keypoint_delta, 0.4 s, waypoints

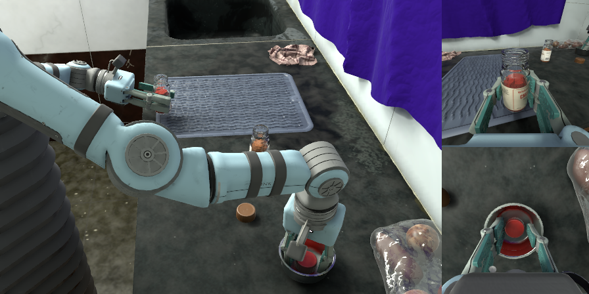R 153 617 473, 7 99 12, 87 0 -49, 45. L -141 586 946, 97 21 -14, -15 0 -99, 40. Camera 647, 0 62 79, 100 0 0

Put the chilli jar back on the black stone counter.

R495465508498499501498500501 L500500500501499509498499491
